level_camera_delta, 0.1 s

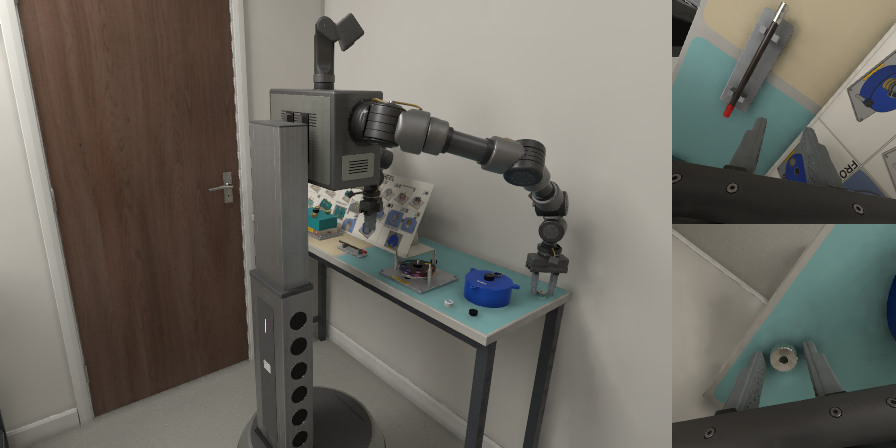R 663 623 1273, -1 100 0, -100 -1 5, 42. L 142 548 1660, 0 100 0, 52 0 85, 39. Base. Camera 639, 0 30 95, 100 -1 0

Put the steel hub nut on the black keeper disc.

R500500500500500500478 L500500500 B500500500
